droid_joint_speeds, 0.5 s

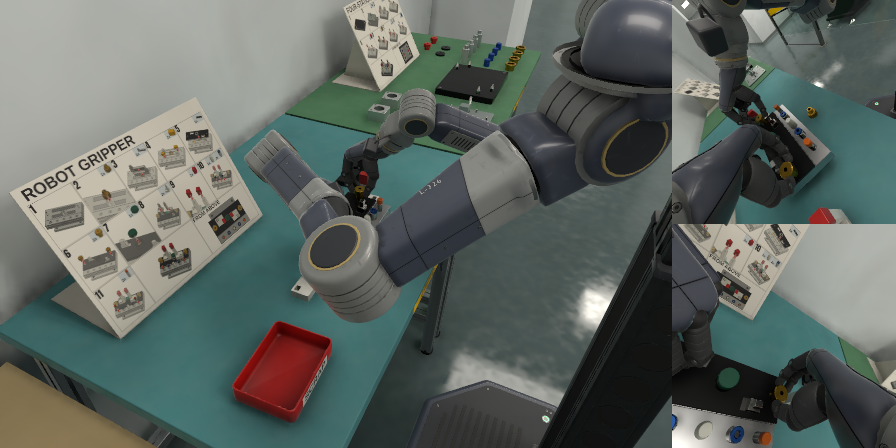R joints -27 12 0 101 -24 -84 39, 471 -82 100, -1 0 -100, 97 -26 -1, 17, tips 15 31 124, 24 64 125, 6 63 124, -10 40 63, -21 39 57. L joints 37 62 -88 73 97 -69 -72, 473 81 100, 0 0 -100, 19 98 0, 17, tips 13 -31 124, 24 -63 125, 6 -64 124, -10 -40 63, -21 -40 57. Torso joints 673. Base. Camera 125 748 701, 35 -71 -62, -90 -44 1

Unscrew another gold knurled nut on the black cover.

[0.47, 0.03, 0.17, -0.03, 1.34, 0.10, -2.19, 0.98, 0.000, 0.000, 0.000, 0.001, -0.004, -0.001, 0.000, -0.003, 0.001, 0.000, 0.000, -0.008, -0.001, 0.001, -0.007, 0.43, -0.32, -0.19, 0.77, -1.51, 0.45, 2.34, 0.98, 0.004, -0.002, 0.000, 0.000, 0.003, 0.000, -0.002, 0.002, -0.002, 0.000, 0.000, -0.007, -0.001, 0.001, -0.006, -0.003, 0.000, 0.000, 0.000]
